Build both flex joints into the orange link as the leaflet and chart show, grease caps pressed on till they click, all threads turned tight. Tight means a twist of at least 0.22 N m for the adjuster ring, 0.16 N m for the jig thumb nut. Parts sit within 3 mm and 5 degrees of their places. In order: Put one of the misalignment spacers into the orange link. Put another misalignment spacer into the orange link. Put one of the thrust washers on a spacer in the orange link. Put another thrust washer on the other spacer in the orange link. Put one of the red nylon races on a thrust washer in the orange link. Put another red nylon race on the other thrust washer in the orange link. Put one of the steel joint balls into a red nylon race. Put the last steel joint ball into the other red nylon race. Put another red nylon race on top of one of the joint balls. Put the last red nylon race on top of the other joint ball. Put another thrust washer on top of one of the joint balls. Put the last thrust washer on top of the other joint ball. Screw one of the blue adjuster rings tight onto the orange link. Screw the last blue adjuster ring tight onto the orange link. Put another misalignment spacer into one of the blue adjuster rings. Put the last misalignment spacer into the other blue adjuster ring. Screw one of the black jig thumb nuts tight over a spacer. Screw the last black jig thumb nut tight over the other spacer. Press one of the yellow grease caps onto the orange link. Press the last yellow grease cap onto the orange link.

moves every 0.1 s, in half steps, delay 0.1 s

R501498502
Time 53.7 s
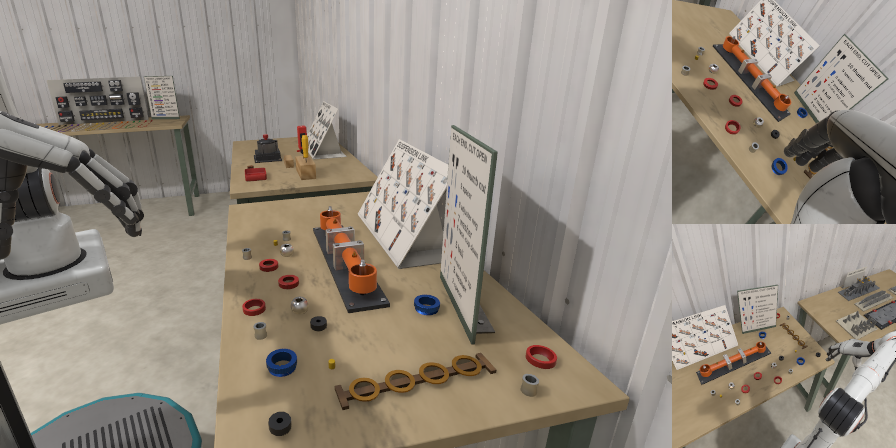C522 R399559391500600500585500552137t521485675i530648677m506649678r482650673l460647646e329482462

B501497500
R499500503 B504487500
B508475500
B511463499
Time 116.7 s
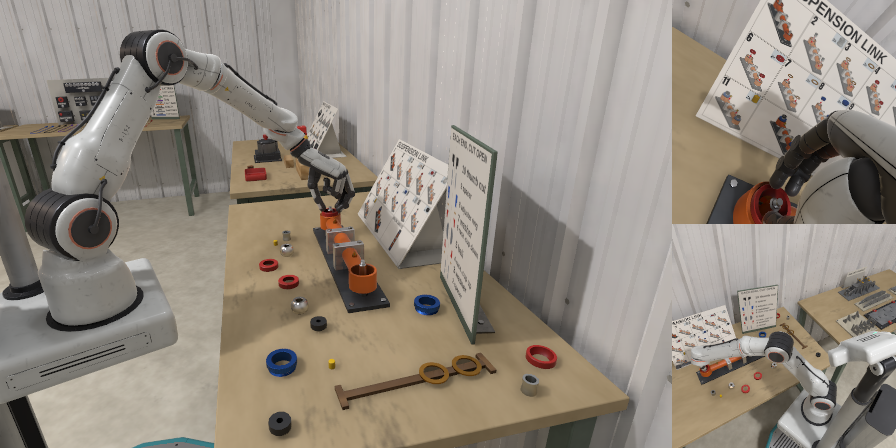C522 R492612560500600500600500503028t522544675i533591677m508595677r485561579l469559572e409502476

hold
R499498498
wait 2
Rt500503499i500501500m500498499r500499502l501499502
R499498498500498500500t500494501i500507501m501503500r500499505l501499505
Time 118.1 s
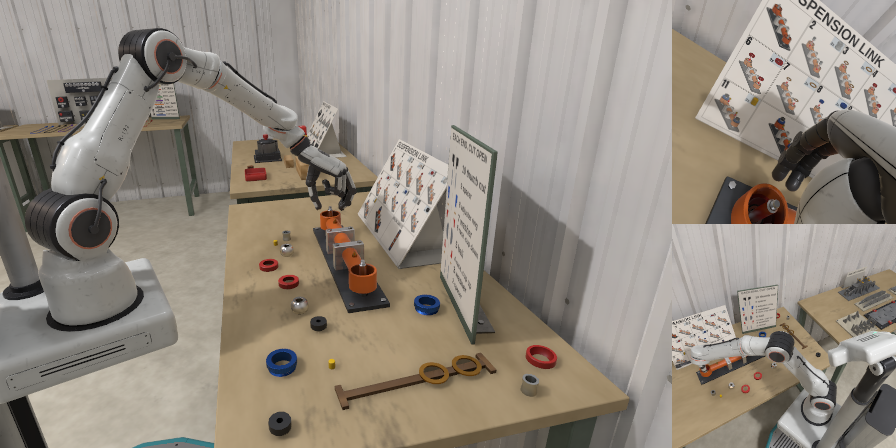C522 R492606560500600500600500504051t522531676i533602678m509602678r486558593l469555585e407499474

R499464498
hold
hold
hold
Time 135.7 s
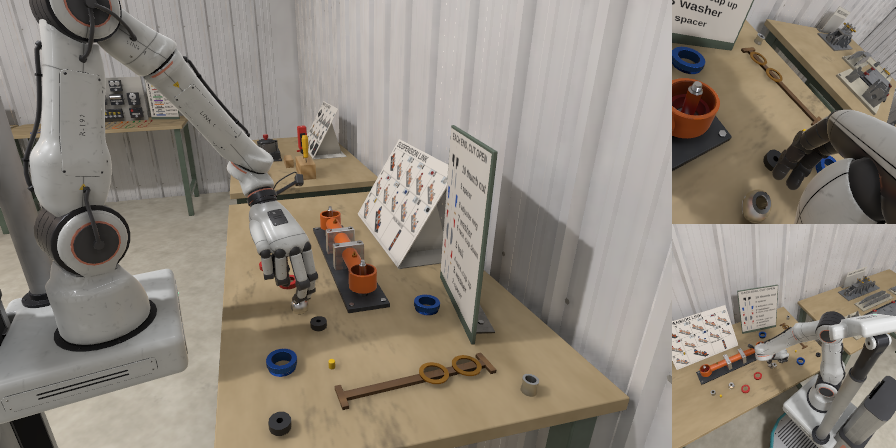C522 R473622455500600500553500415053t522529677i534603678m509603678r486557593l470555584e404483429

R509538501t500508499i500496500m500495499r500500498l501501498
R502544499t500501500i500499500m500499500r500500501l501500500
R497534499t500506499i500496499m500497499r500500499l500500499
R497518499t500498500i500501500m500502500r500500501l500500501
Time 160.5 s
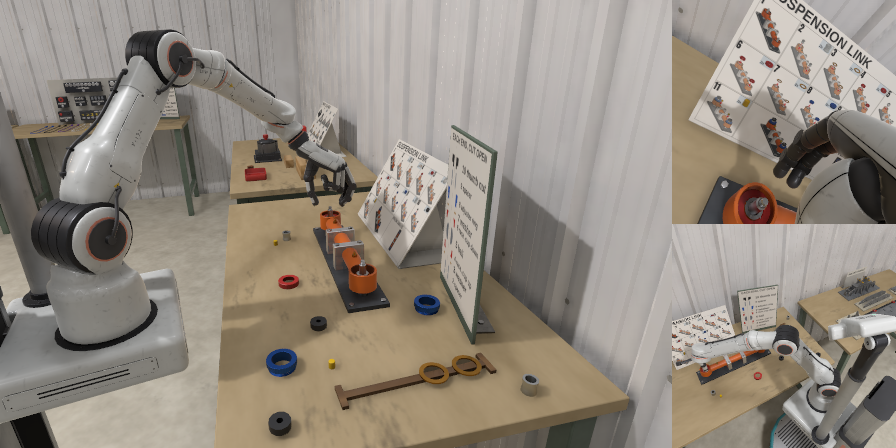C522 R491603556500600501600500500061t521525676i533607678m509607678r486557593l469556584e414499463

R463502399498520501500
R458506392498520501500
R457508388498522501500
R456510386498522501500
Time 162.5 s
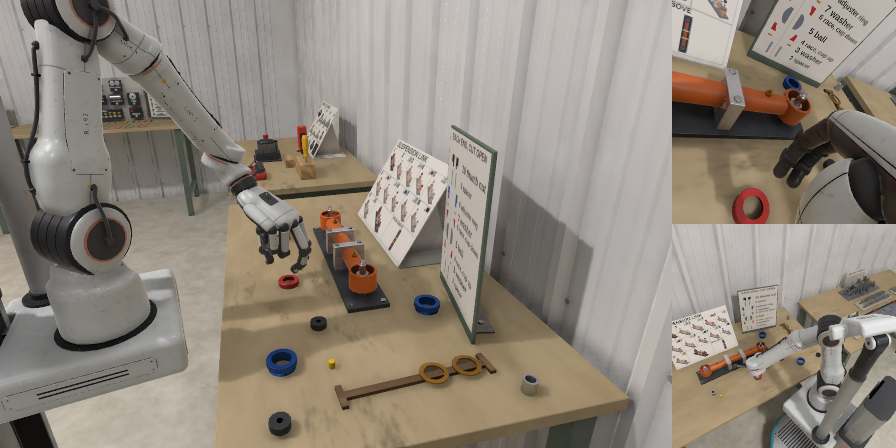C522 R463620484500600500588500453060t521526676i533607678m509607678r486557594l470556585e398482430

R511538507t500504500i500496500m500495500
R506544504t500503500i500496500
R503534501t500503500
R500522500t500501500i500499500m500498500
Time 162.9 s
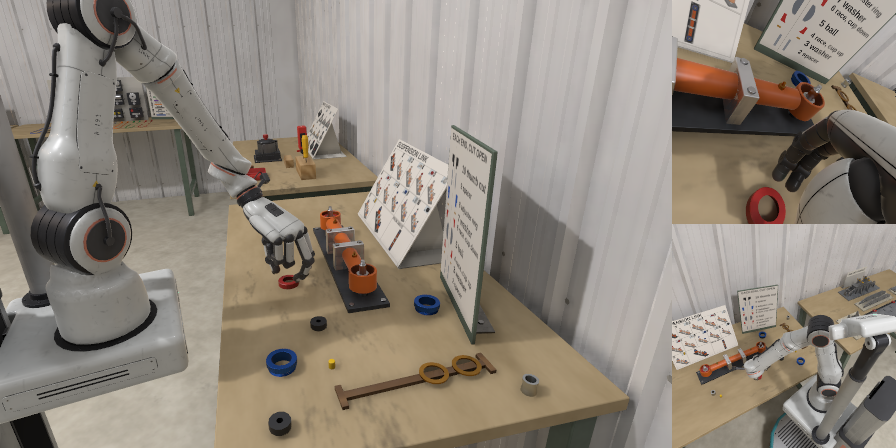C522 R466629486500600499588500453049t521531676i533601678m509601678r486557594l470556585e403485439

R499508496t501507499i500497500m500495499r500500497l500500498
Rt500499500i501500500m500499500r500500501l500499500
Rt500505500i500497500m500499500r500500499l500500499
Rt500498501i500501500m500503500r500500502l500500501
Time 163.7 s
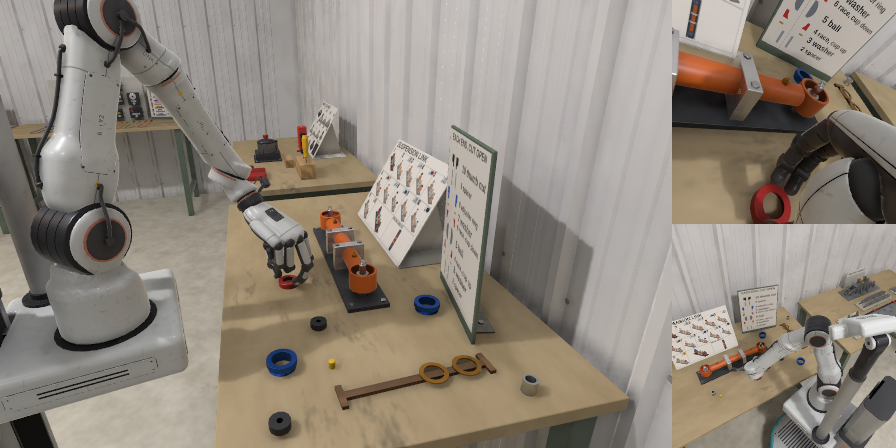C522 R466630486500600500588500453034t522538677i534592678m509593678r486557594l469556585e403486440

Rt500501499i500501499m500499499
Rt501504498i499502499m500498497r500501497l501500498
Rt501509496i499500498m499495496r500500496l501501496
Rt501511497r500500496
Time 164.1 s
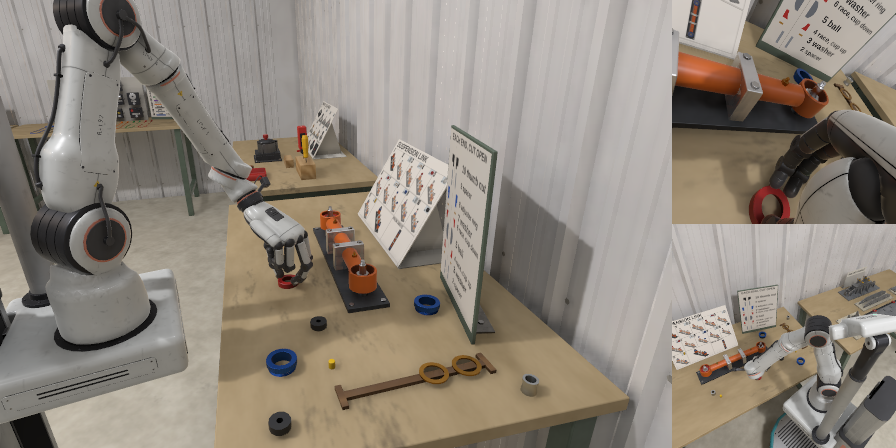C522 R466630486500600500588500453030t522541676i533590677m509593678r486557591l470556582e403486440

Rt501508498i500498500m500495498r500500496l501501496
Rt500505499i500500501m500496499r500500496l501501497
Rr500500496l501501497
Rt500506499m500495498r500501496l500501497
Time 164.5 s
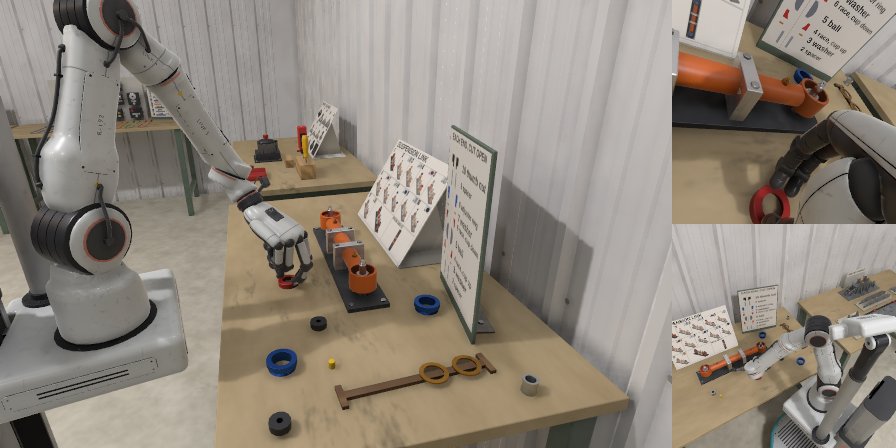C522 R466630486500600500588500453029t522541675i533589677m509593678r486557586l470558578e403486440

Rt501508499i500499500m500494498r499501496l500500497
R499498498t501508498i500499499r499501496l500501497
R502484499t501510497i500498499m500493497r499501497l500501497
R504466499t500507498i500499500m500494498r500502497
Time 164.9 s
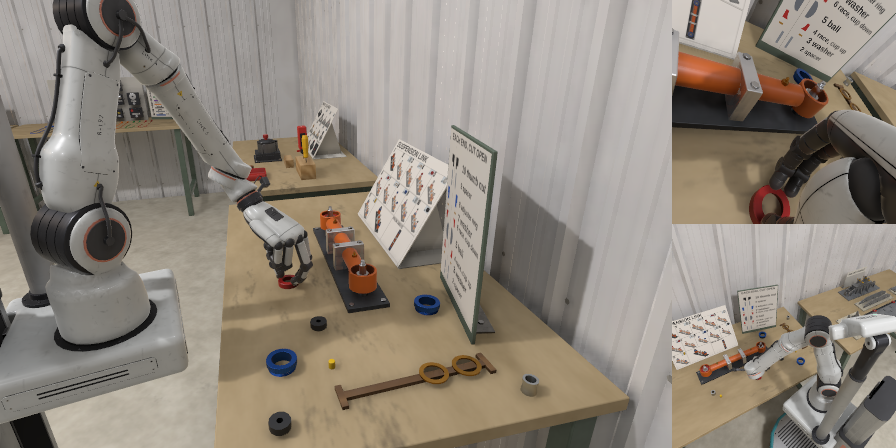C522 R465629486500600500588500453029t522542676i533590677m509593678r486558582l469559574e403485440

R511448494t500505499i499500500m500495498l500501498
R521440488r500502499
R546444480t500506499r499502499
R570450470t500508498i500499500m500495498
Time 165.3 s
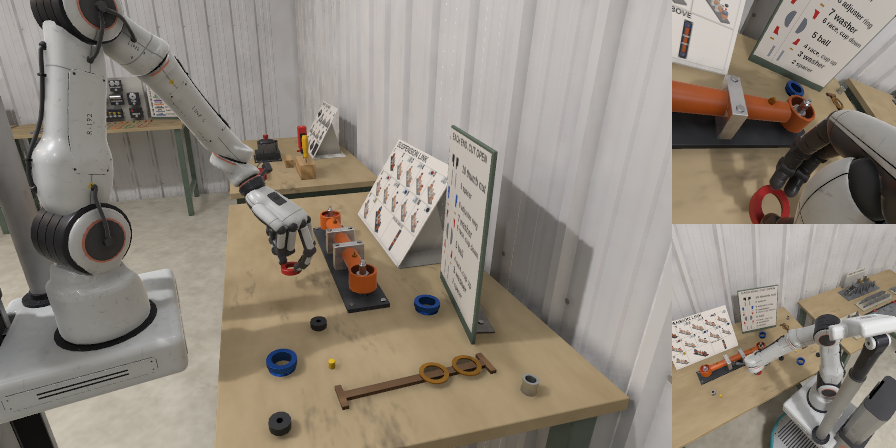C522 R471617484500600500588500453029t522541676i532590677m509593678r486560580l469560572e400483430

R586456462t500509498i500498500m500494498
R594454459t500510497
R594454461i500498499
R596454460
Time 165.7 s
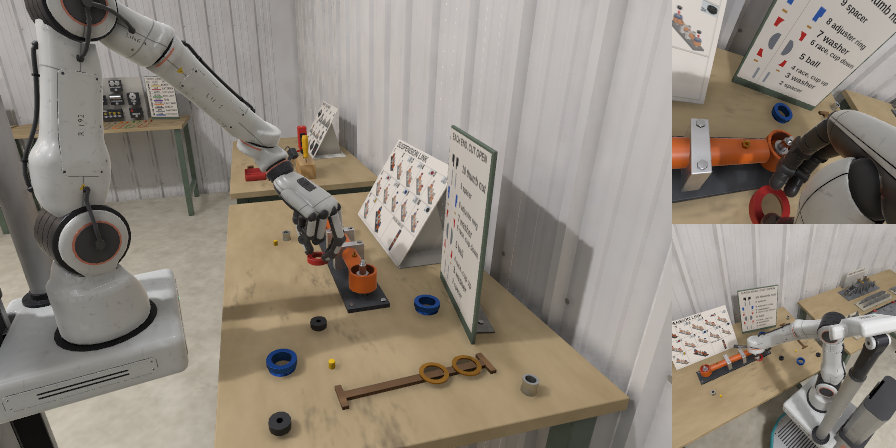C522 R491607475499600500588501453029t522542676i533590677m509593678r485561579l469560572e401482426

R592464460m499493497
R586474462
R566488471
R542500481
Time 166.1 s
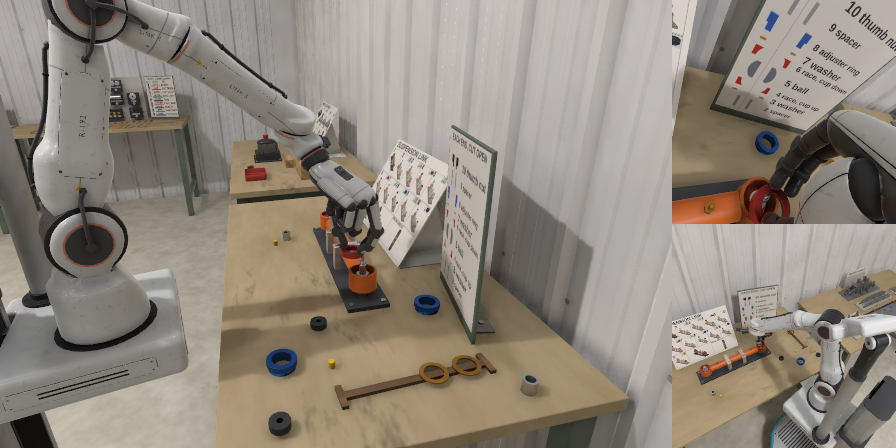C522 R508601468498600500588501453029t522542676i533590677m508593678r485561579l469560572e405483426

R520504491
hold
Rt500507498i500499500m500494498
Rt500505499m500495498
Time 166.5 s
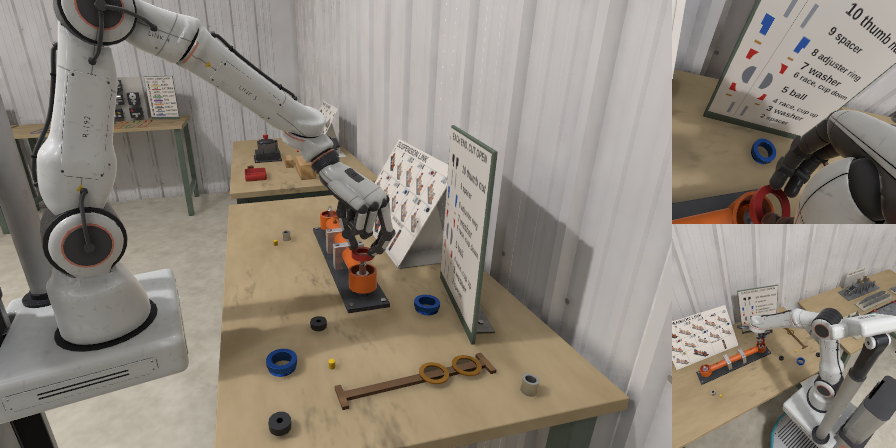C522 R512602466500600500588500453029t522542676i533590677m508593678r485561579l469560572e408484427

hold
hold
hold
R498500501
hold
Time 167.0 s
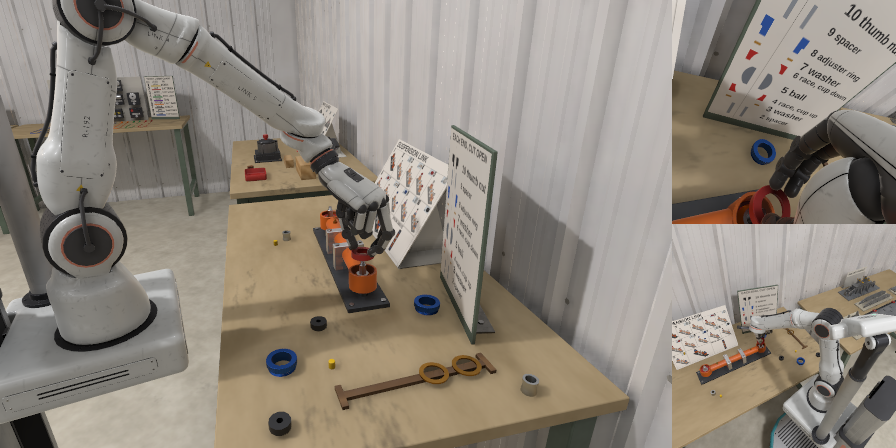C522 R512602467500600499588500453029t522542676i533589677m508593678r485561579l469560572e408484427

hold
R499498498
hold
R499500496504500499500
R498506494509500497500
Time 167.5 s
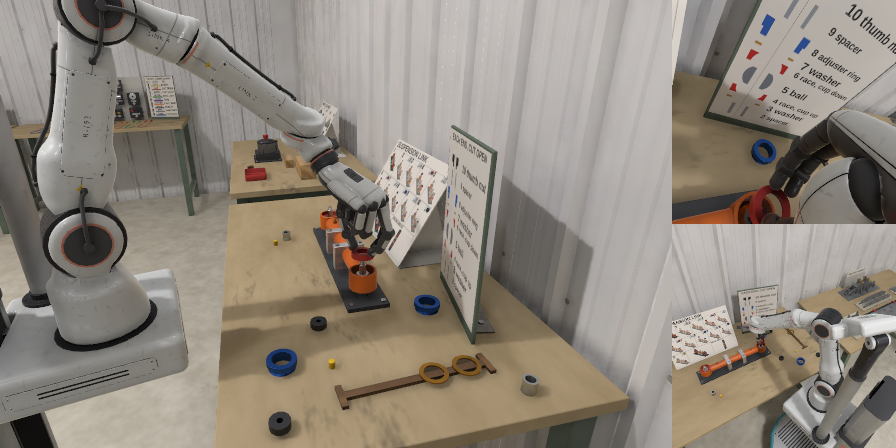C522 R512602467500600500588500453029t522542676i533589677m508593678r485561579l469560572e408484427

R498514494509500497500
R496524495506500498500
R497530497
R499528498
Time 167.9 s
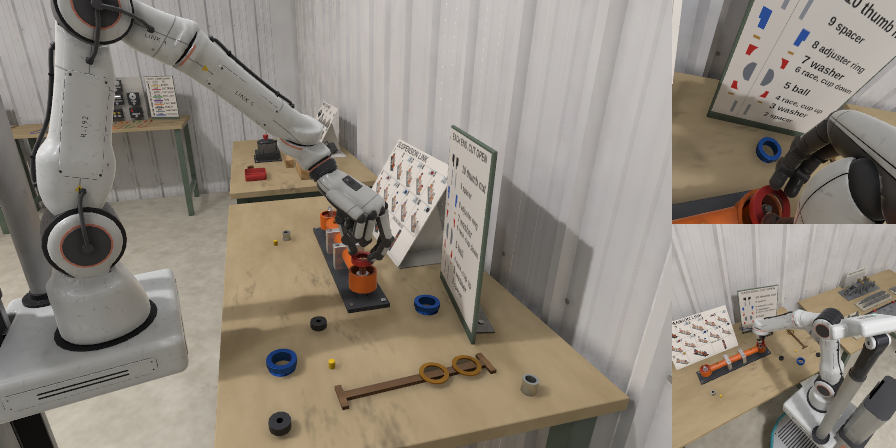C522 R512606466502600505588501453029t522541676i533589677m508593678r485561579l469560572e408483427

R500520500
R497514499
R497514499
R499514498
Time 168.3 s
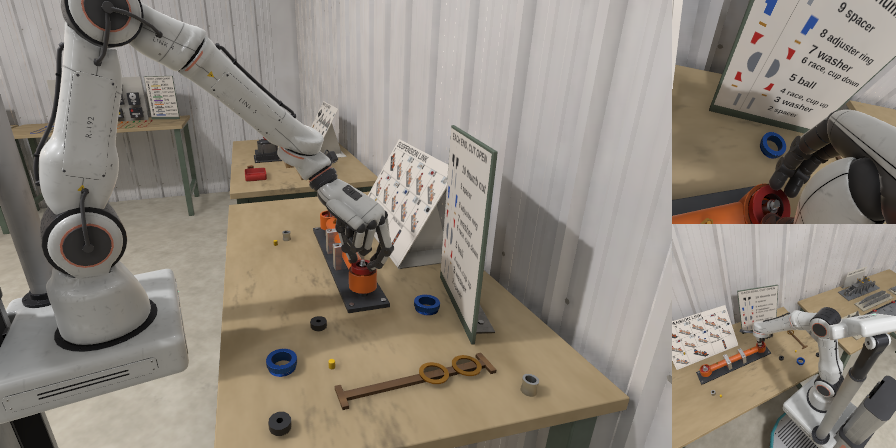C522 R512611466502600505588501453029t522542676i533589677m508593678r485561579l469560572e411484429

R499510498
hold
R497500499
hold
hold
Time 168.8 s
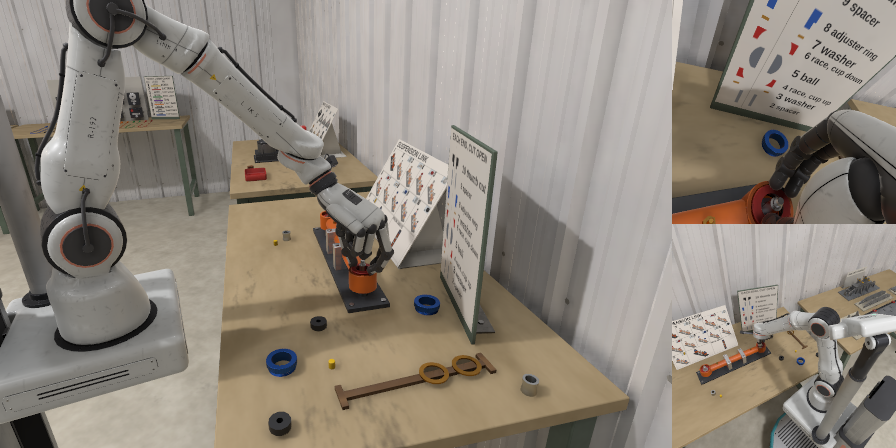C522 R512613466502600505588501453028t522542676i533589677m508593678r485561579l469560572e412485429

R499498498t500503499i500502500m500497499r500500501l501499501
Rt500496500i501508501m500504500r500497504l502497504
Rt500487501i501515501m500512500r500499507l501498506
Rt499484501i501515501m500514501r500498508l501498507
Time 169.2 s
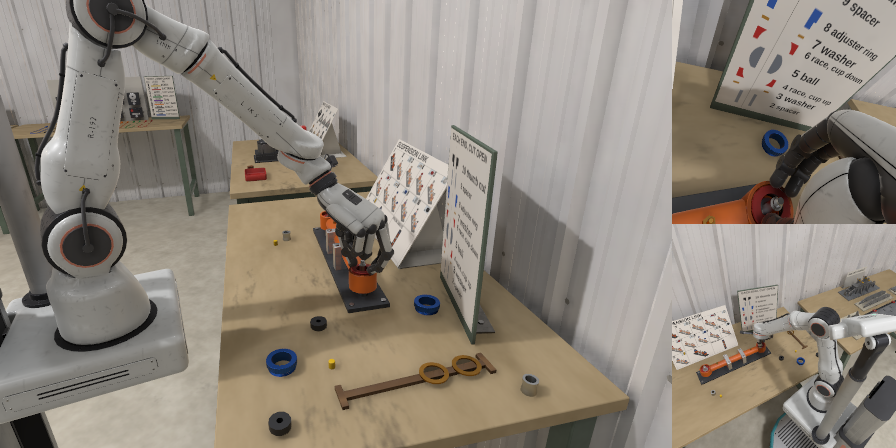C522 R512613466502600505588501453034t522540676i533595678m508595677r486559582l470558575e412485429

hold
R499496498t500495500r500500503l500499502
R499480498r500500503l500500502
R501462496r500500503l500500502
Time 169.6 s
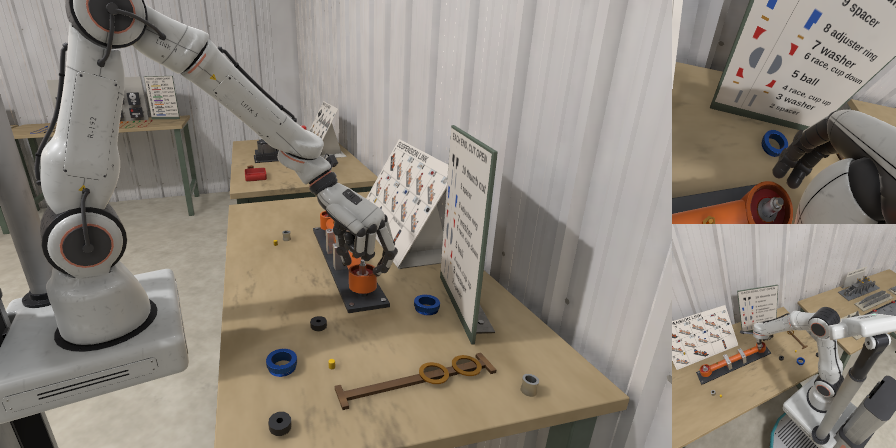C522 R512612466502600505588501453060t521526676i534607678m509607678r486558589l469556581e412485429

R503456484500504500500r500500503l500500502
R509466470501510502500r500499502l500500502
R521488444499516503500r500499502
R531510419498524501500l501499501
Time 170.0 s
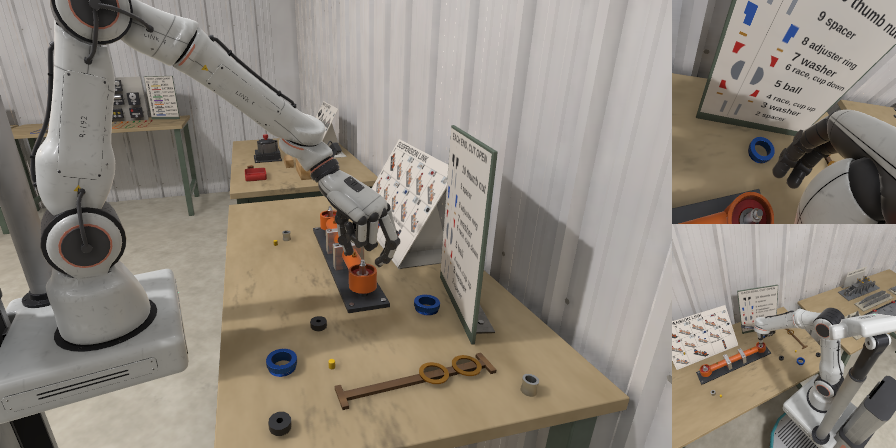C522 R514605459502600505585501447061t521525676i534607678m508607678r486557593l469556584e409483426

R536524401498530501500l501499501
R538526390496532501500
R540528389496534499500
R541528386496534499500
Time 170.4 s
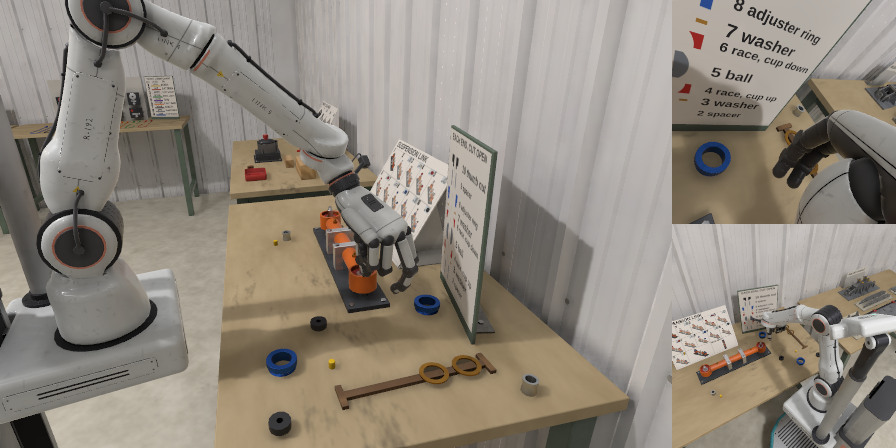C522 R523610436501600503569502428061t521525676i534607678m508607678r486557594l470555584e417486425

R540528389496534499500
R541528386496534499500
R540528389496534499500
R538526396494532500500
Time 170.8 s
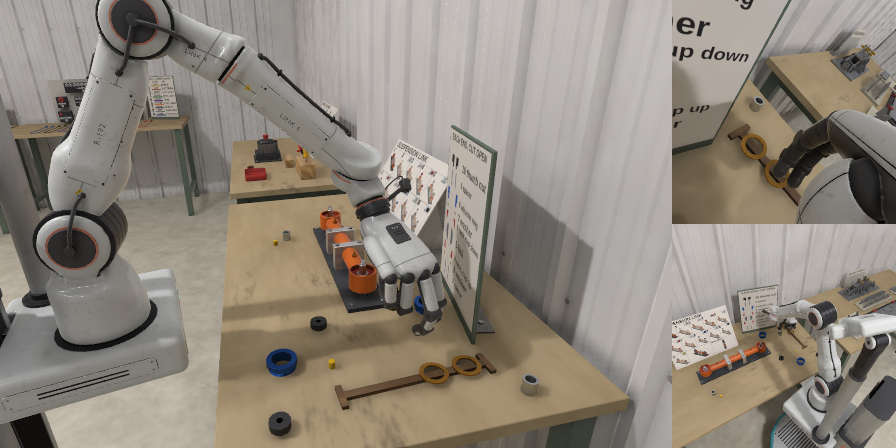C522 R531616415500600502552502415061t521525676i534607678m508607678r486557594l470555585e426489423

R530518420496524499500
R518512449496516499500
R506504475
hold
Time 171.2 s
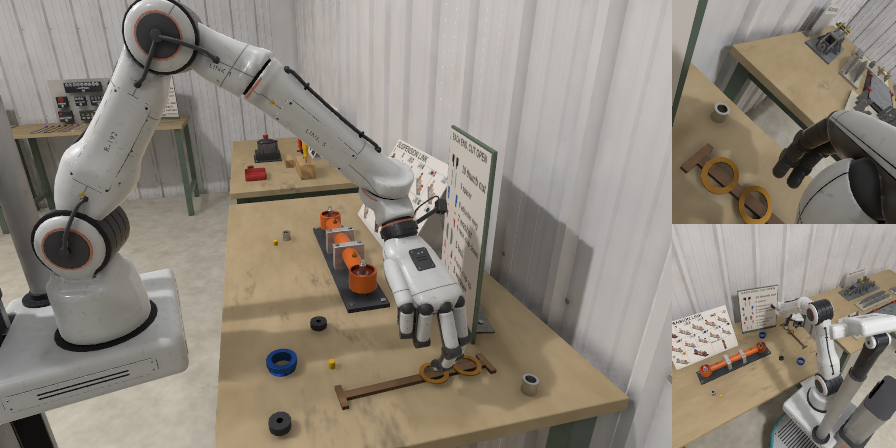C522 R537620399499600501537501407061t521526676i534607678m508607678r486557594l470555585e437495419

hold
hold
R506510500500500500500t500503500i499497500m500496500
R514524497t500505500i499494500m500494500
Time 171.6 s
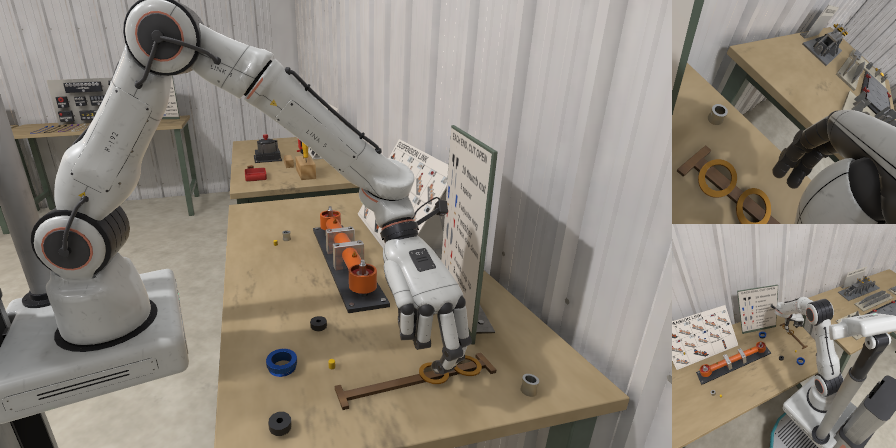C522 R537621399500600500537500407059t521526676i534607678m508606678r486557594l470555585e438495419

R513538495m500494500
R508544497t500504500i500496500
R502534499t500501500m500498499
R497520499t500507499i500496499m500496498r500501497l500501498
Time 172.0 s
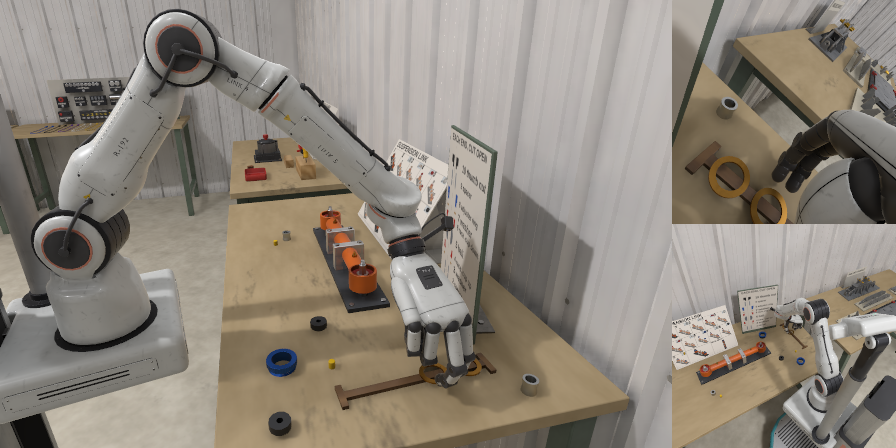C522 R540629399499600500537500407049t522531677i533601678m508600678r486557594l470555585e443499420

R497508499t499500500i500499500m501500500r500501500l501500500
Rt500504500i500498500m500499500r500500499l501500499
Rt500499501i500502501m500502501r500500501l500500501
Ri500501500l500500501
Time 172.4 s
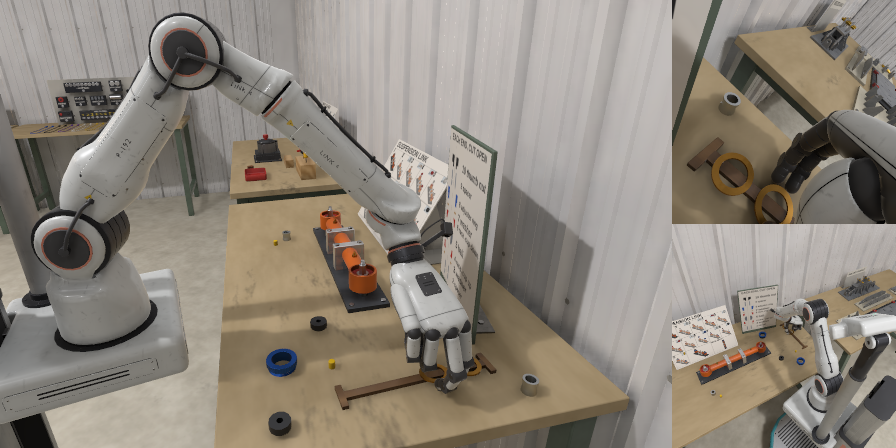C522 R540631399500600500537500407043t521534676i533598678m509599678r486557593l470555584e444500420

Rr500500501
Rt500499500
Rt500502500i500499500m500499500
Rt500508500i500493500m500493500
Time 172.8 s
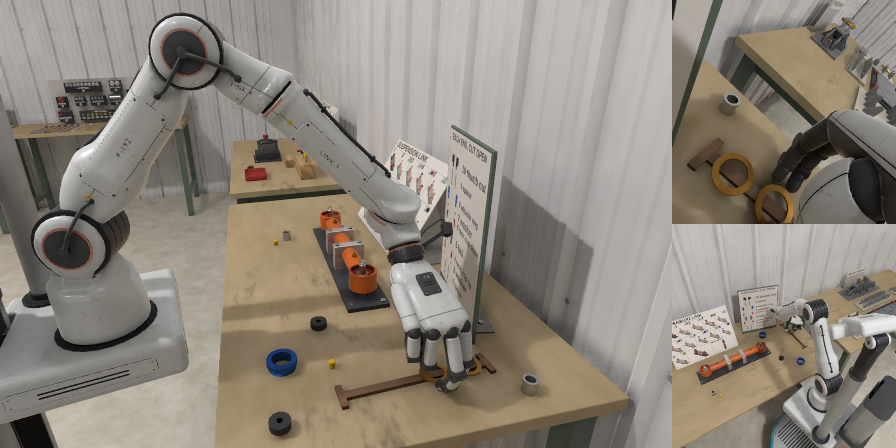C522 R540631399500600500537500407045t521533677i533600678m509600678r486557594l470555585e444500420

Rt500513500i500488500m500488500
Rt500513500i500496500m500488500
Rt500502499m500500499
Rt501508497i499499499m500500498r500500497l500500497
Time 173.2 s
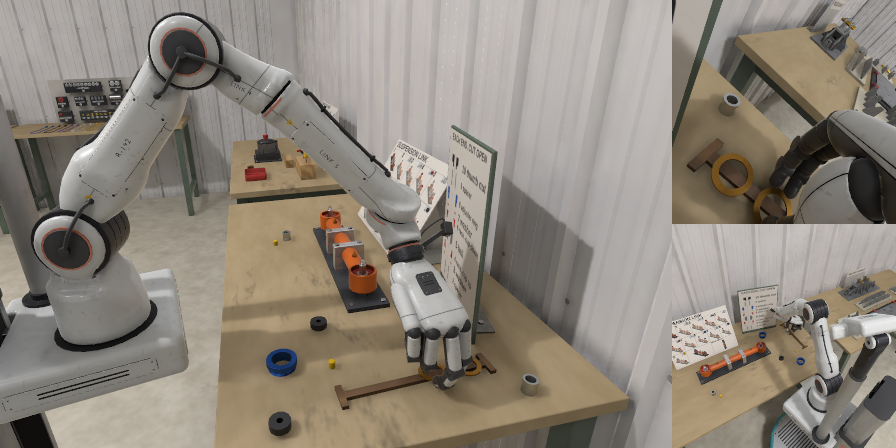C522 R540630399500600500537500407032t521540678i534593678m509592679r486557594l470555585e444500420

Rt501513495i499495498m500497497r500500496l501500496
Rt501509497i500496498m500497498r500500496l501501496
Rt501511498i500494499m500494499r500500496l501501496
Rr500500496l501501496
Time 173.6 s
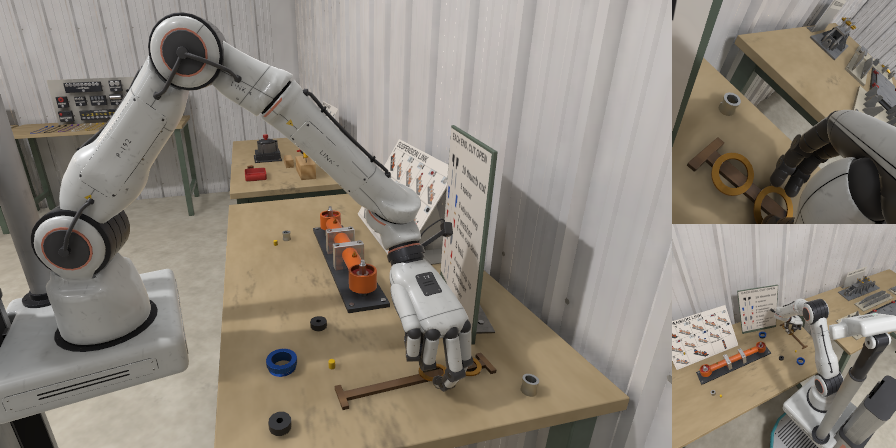C522 R540631399500600500537500407032t521540676i534593677m509593677r486557590l470556580e444500420

Rm500495499r500501496
Rt502510497i499496499r500500497l500500498
Rt501505499i500498500m500498500r499500500l500500499
Rt500500499i500501500m500501500r500500502l500500502
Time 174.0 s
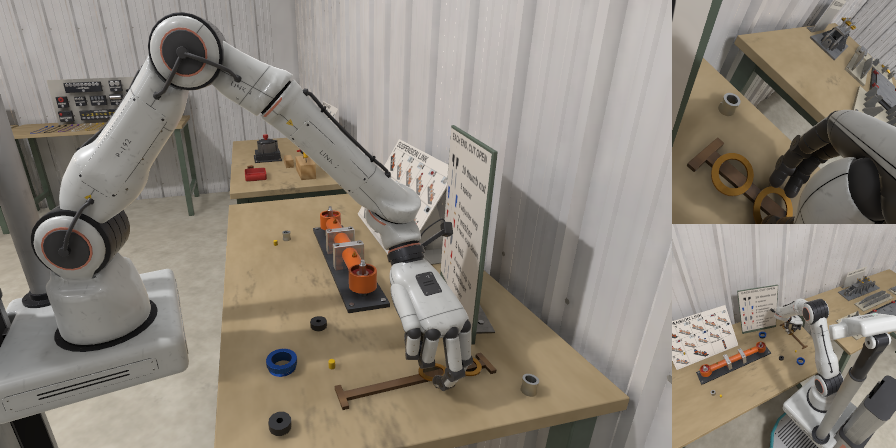C522 R540631399500600500537500407031t521540677i534593678m509592678r486557585l470557577e444500420

Rt500499500i500501500
Rt500498500i500502500m500502500
Rt500497500i500503500m500503500
Rt500496500i500504500m500504500
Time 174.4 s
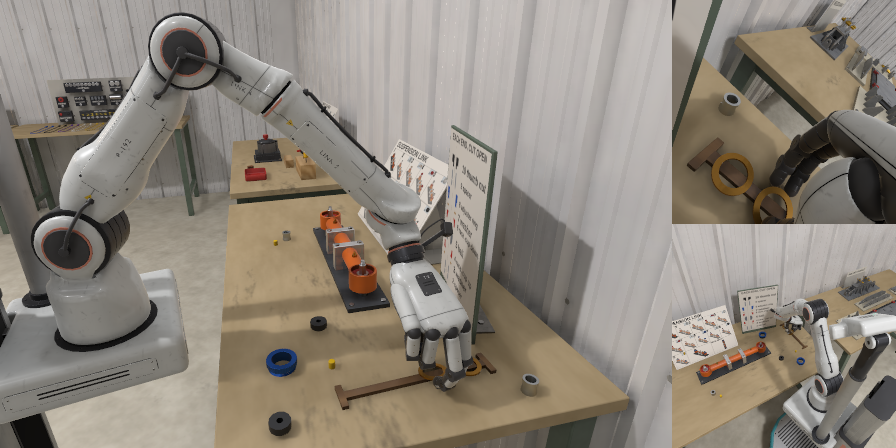C522 R540631399500600500537500407036t521538677i534595678m509595678r486557587l470557579e444500420

R498482501t500491500i500509500m500509500r500500503l500500502
R496460499t500489500i500511500m500511500l501498504
R487448500r499500503
R481452500r499500503l500500503
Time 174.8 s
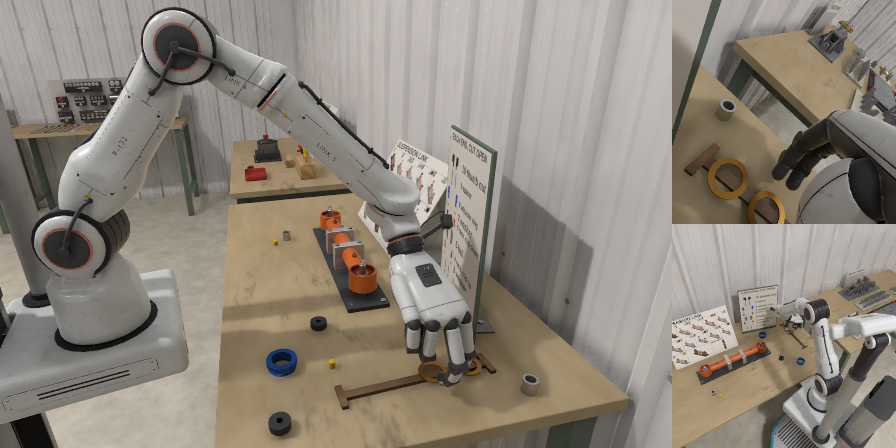C522 R539625399500600500537500407056t521528677i534606678m509605678r486557590l470555582e442498419

R484468501r500500503l500500502
Rr500500502
R498498501
hold
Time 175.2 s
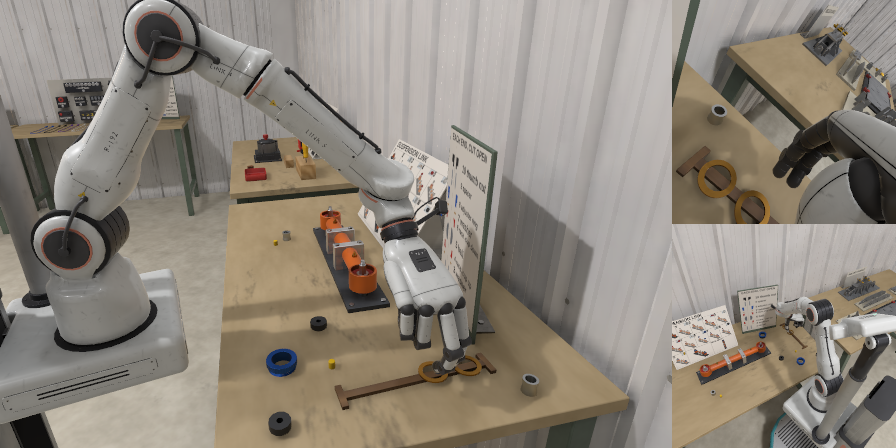C522 R537620399500600500537500407061t521525677i534607678m509607678r486557593l470555584e437495419

Rt501502500i500498500m500499500
R504506501t501505500i500494500m500495500
R511518502t500505500
R511532502t500505500i500495500m500495500
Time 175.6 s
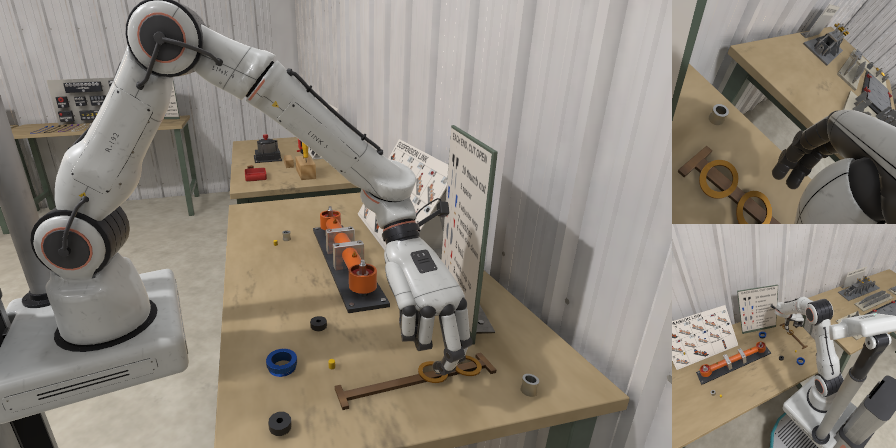C522 R538621399500600500537500407054t521529677i534603678m509604678r486557593l470555584e438495419

R507542502m500498499
R502536499t500499500m500499500
R500524500t500501500i500501500
R497510499i499500500m500499500
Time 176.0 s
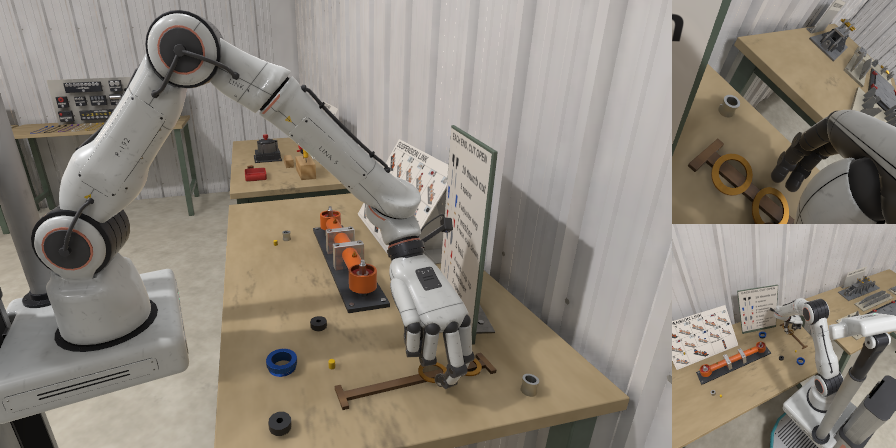C522 R540630400500600500537500407049t521531677i534600678m509601678r486557593l470555584e444499420

Rm500499500
hold
R498498501
Rt500501500i501499500m500499500
Rt500507500i501493500m500493500
Rt500512500i500488500m500488500
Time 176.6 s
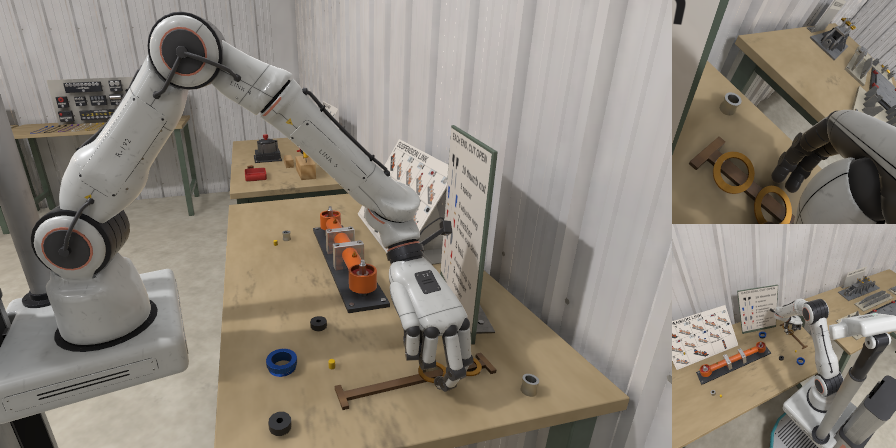C522 R540630400500600500537500407046t521532677i533600678m509600678r486557593l470555584e444500420

Rt500512500i500487500m500488500
Rt500510500i500494500m500495500
Rt500504499i500499499m500499499
Rt501507497i499499498m500497497r500500497l500501497
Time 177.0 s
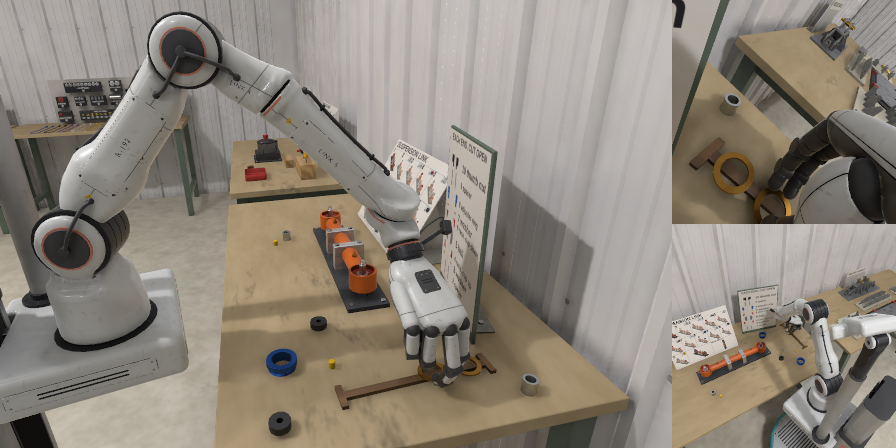C522 R540630400500600500537500407028t521540678i534588679m509591679r486557593l470555584e444499420

Rt501508497r500500496l501501496
Rt501509497i499497499m500495498r500500496
Rt501510497r500500496l501501496
hold
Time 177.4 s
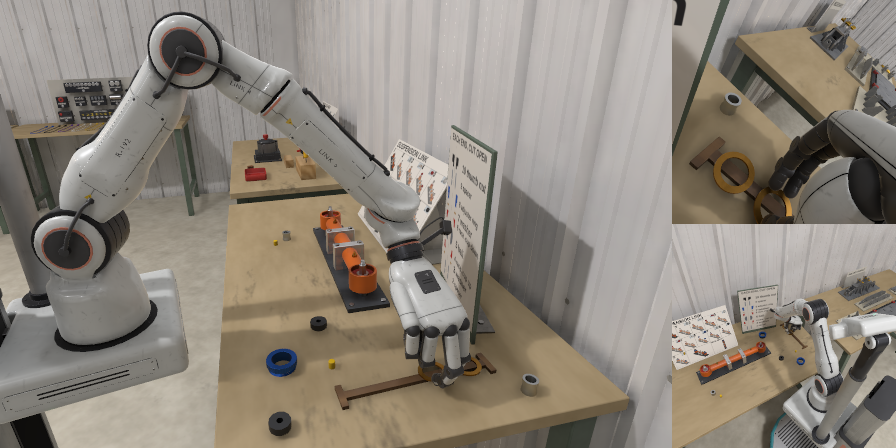C522 R540630400500600500537500407028t521541677i533588677m509592678r486557589l470556581e444500420

Rt501512497i500497499m499493497r500501496l500501497
R498486501r500501496l500501497
R497468503t501513497i499496499m499492497r500501496l500501497
R493454515500494500500
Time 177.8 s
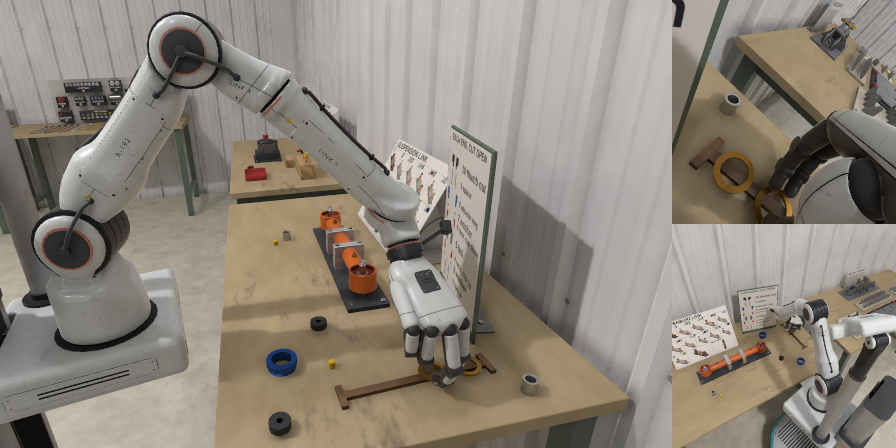C522 R540629400500600500537500407027t522541676i534588677m509592678r486558585l470558576e443499420

R485452531500488500500t501514496r499501497l500501498
R473456558500478500500
R464460586500468500500
R459466601500462500500r500502498l500501499
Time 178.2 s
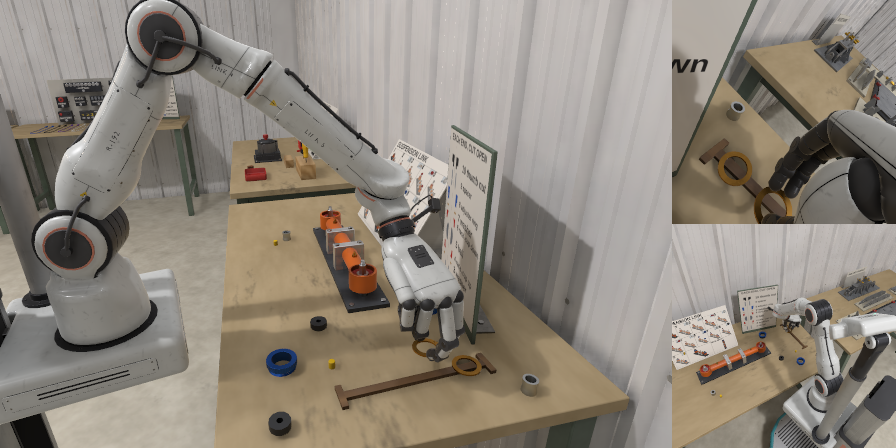C522 R536620407500600500546500411027t521542676i533588677m508592678r486559581l469559574e435493421

R456466604501460502500
R455466602503460501500
R454466607503460501500
R456466604503462501500
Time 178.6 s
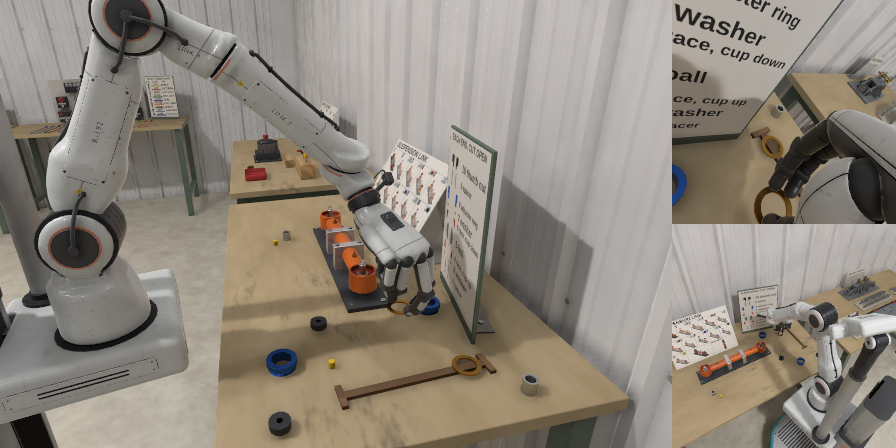C522 R527612430501600499570499429027t521542676i533588677m508592678r486560579l468560572e421487424

R456466606503460503500
R456470604503460503500
R457474604503460501500
R465488582503468501500
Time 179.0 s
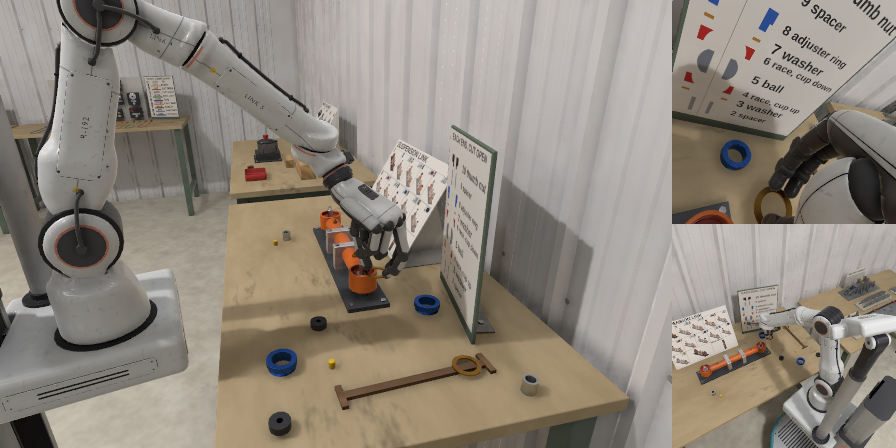C522 R516605456501600499590499456027t521542676i533588677m508592678r486560579l468560572e408483425

R477500555503480503500
R488506527503488503500
R496502508
hold
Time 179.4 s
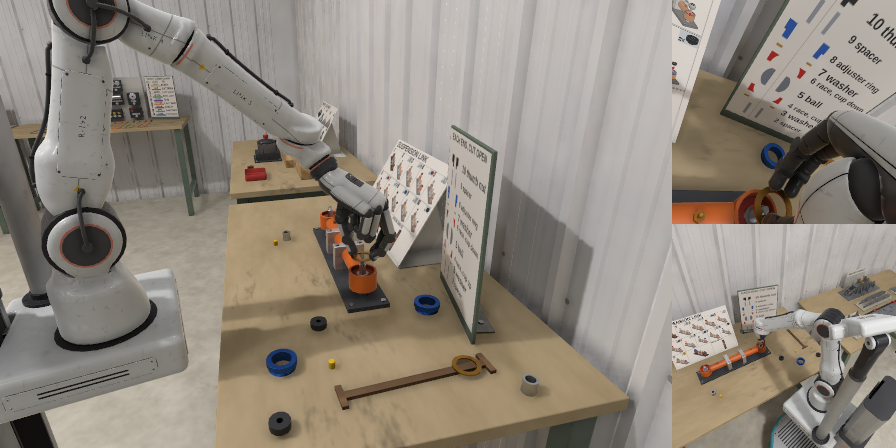C522 R512604466500600498595499469027t521542676i533588677m508592678r486560579l468560572e407483426

hold
hold
R499498498502500499500
R500500500
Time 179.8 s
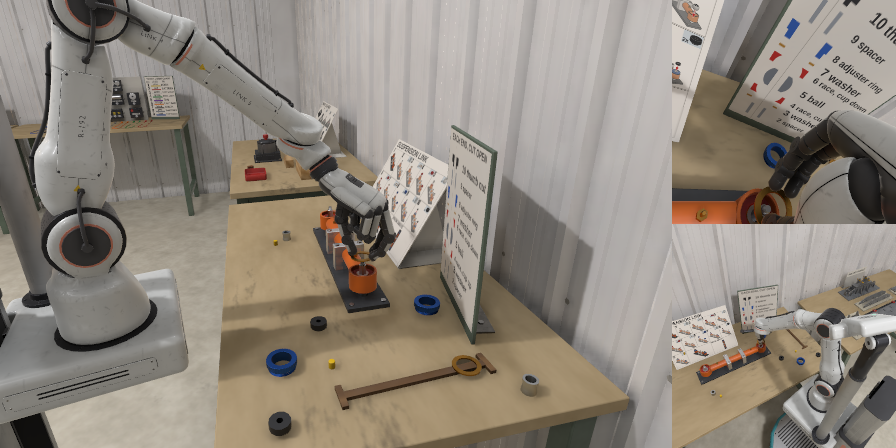C522 R512605467500600499595500469027t521542676i533588677m508592678r486560579l468560572e407483425

R500504500
R501510502
R500518500
R500524500
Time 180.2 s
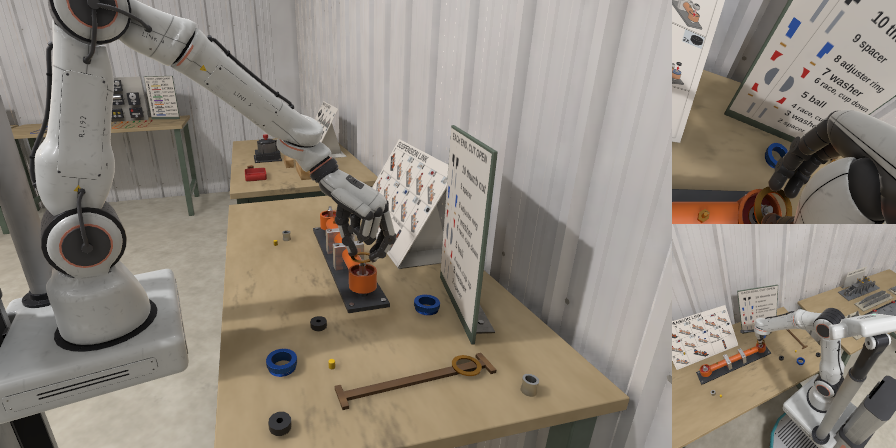C522 R512606467500600500595500469027t521542676i533588677m508592678r486560579l468560572e408483426

R499528498
R499524498
R497518499
R497510499
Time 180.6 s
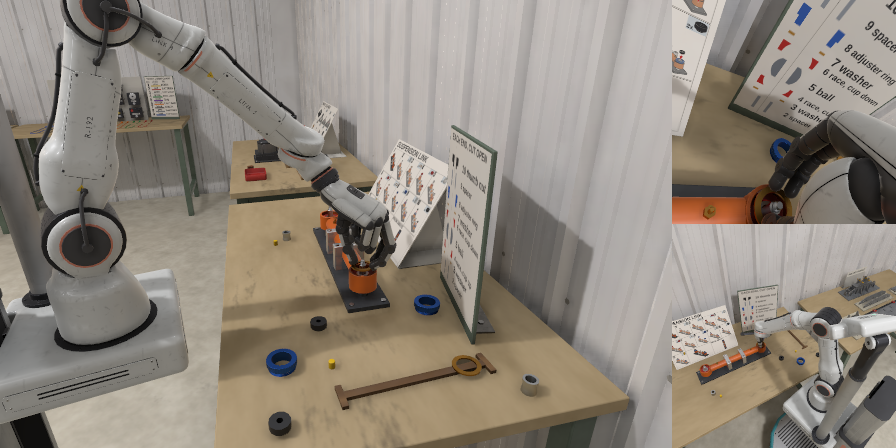C522 R512612467500600500595500469027t521542676i533588677m508592678r486560579l468560572e411484428

hold
R499500498
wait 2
Rt501513497m500493497
Rt501504498i500503500m500499498r500499502l501499502
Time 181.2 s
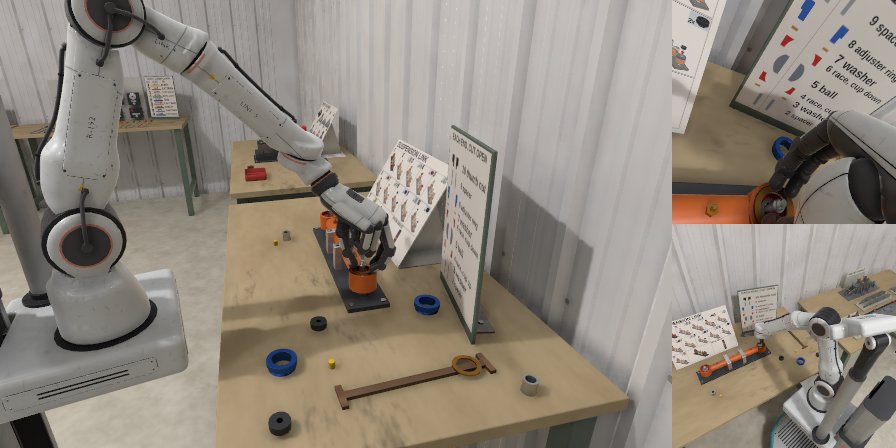C522 R512613467500600500595500469027t521542676i533588677m508592678r486560579l468560572e412485428

Rt500491500i501514501m501509499r500497509l501497507
Rt500484501i500514501m501514500r500498508
Rt500484501i500517501m500514501r500499505l501497508
R499496498m500507500r500500503l501499506
